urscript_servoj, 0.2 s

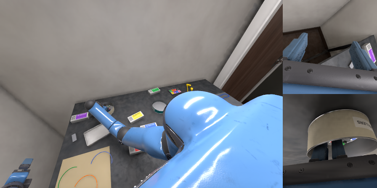R joints -8 37 70 -30 -98 69, 679 -239 20, 20 -47 -86, 92 38 0, 14. L joints 6 0 135 0 -80 -146, 548 263 130, 81 8 -58, 40 -79 45, 94. Torso joints 560. Base. Head -46 41. Camera 88 -61 694, 52 -54 -66, -72 -69 0
servoj([-0.1431, 0.6425, 1.2247, -0.5155, -1.7022, 1.2109]) # right
rq_move(217) # right
servoj([0.1021, 0.0011, 2.3512, 0.0015, -1.3970, -2.5534]) # left
rq_move(0) # left
set_torso([0.560])
set_base([0.000, 0.000, 0.0000])
set_head([-0.8084, 0.7217])

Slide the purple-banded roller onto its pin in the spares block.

servoj([-0.1431, 0.6424, 1.2211, -0.5153, -1.6990, 1.2126]) # right
rq_move(255) # right
servoj([0.1019, 0.0020, 2.3504, 0.0014, -1.3974, -2.5533]) # left
set_base([0.000, 0.000, -0.0001])
set_head([-0.8068, 0.7221])
